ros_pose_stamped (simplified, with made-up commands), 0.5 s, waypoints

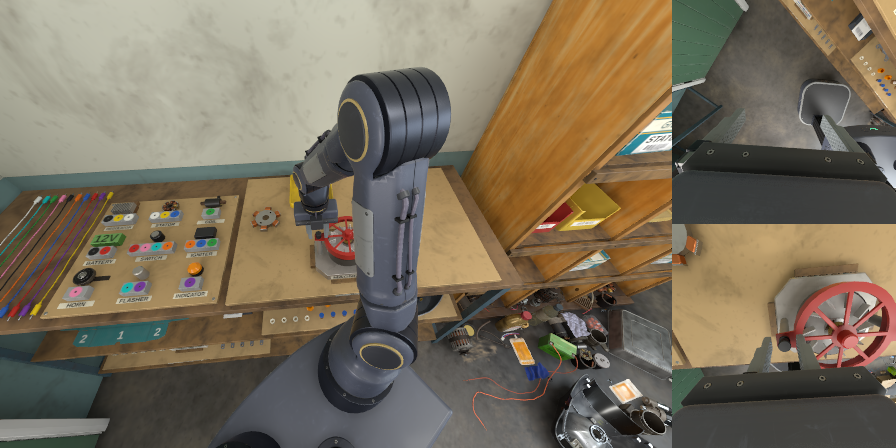R 373 -299 150, 0 0 -100, -60 -80 0, 34. L 326 441 326, 0 0 -100, 0 -100 0, 110. Base. Head -43 52. Camera 27 -50 740, 45 -42 -79, -68 -73 0
right_pose: {position: {x: 0.3732, y: -0.2990, z: 0.1498}, orientation: {x: 0.949, y: -0.314, z: -0.001, w: 0.000}}
right_gripper: {position: 0.0343}
left_pose: {position: {x: 0.3261, y: 0.4408, z: 0.3263}, orientation: {x: 1.000, y: 0.000, z: -0.001, w: 0.001}}
left_gripper: {position: 0.1100}
base: {forward: 0.0000, left: 0.0000, turn_left: 0.000}
head: {pan: -0.745, tilt: 0.909}

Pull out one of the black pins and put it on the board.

right_pose: {position: {x: 0.3731, y: -0.2991, z: 0.1480}, orientation: {x: 0.949, y: -0.315, z: -0.001, w: 0.000}}
right_gripper: {position: 0.0003}
left_pose: {position: {x: 0.3258, y: 0.4408, z: 0.3264}, orientation: {x: 1.000, y: 0.000, z: 0.000, w: 0.001}}
base: {forward: -0.0001, left: 0.0000, turn_left: 0.000}
